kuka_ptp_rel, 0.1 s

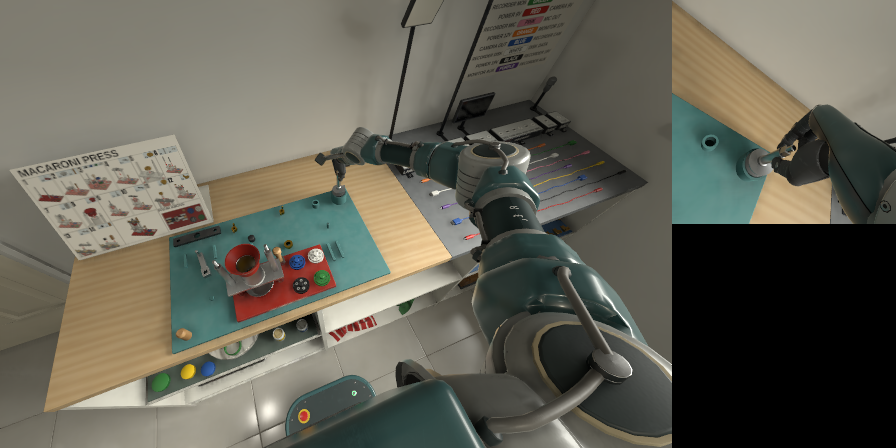R joints 69 40 -93 61 59 -35 39, 703 -262 135, 0 0 -100, 100 0 0, 2, tips 15 35 124, 16 58 126, 7 45 63, -10 43 56, -22 42 51. Torso joints 853. Base. Camera 122 -30 763, 53 -20 -83, -36 -93 0

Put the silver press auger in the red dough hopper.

PTP_REL {A1 0.83, A2 0.85, A3 0.36, A4 1.60, A5 -0.01, A6 -1.27, A7 0.13}
GRIP(0.4)
